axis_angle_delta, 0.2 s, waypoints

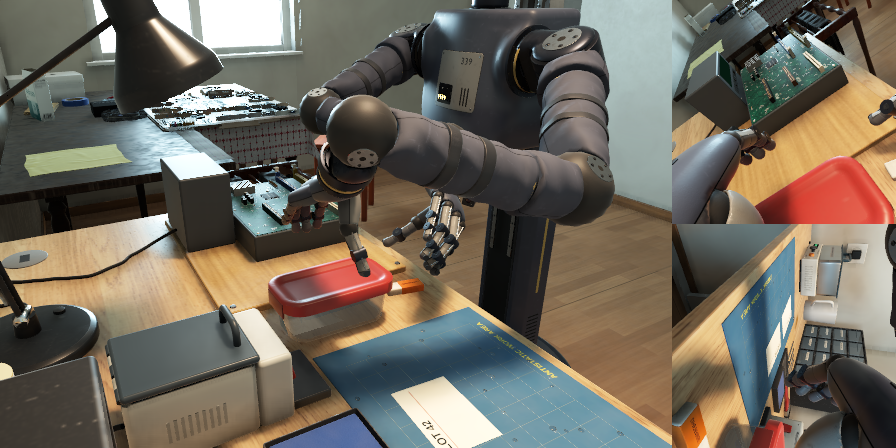R 427 283 66, 80 3 -60, 1 100 7, 96, tips 15 -12 123, 21 106 124, 4 106 125, -13 107 122, -28 104 102. L 553 285 103, -8 -6 -100, 0 100 -6, 96, tips 15 26 115, 21 -120 115, 4 -120 117, -13 -121 113, -28 -116 93. Camera 856 861 408, -43 -82 -38, -88 47 -1

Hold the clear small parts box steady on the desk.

right position: 0.1 0.2 -0.8; rotation: -0.30 -0.42 0.86 4.5
left position: 0.1 -0.3 -0.5; rotation: 0.43 0.87 0.24 1.5; thumb: 0.0 0.0 0.0; index: 0.0 0.1 0.1; middle: 0.0 0.0 0.0; ring: 0.0 0.0 0.0; little: 0.0 -0.2 -0.2
